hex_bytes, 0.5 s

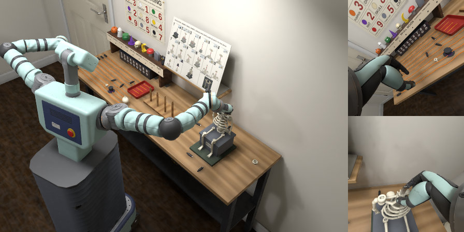R 267 1171 1282, -2 90 43, 100 2 1, 13, tips 13 21 105, 13 57 106, 6 37 58. L -573 1218 1791, 0 100 0, -64 0 -77, 12, tips 12 -22 105, 13 -57 105, 6 -36 63. Base. Camera 1409, 1 68 73, 100 -1 0

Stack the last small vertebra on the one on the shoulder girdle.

8A17FE6BD8647FB733D458008008008008008007FB7FD832800800800800800800DBE800800800800800800800800800800800800
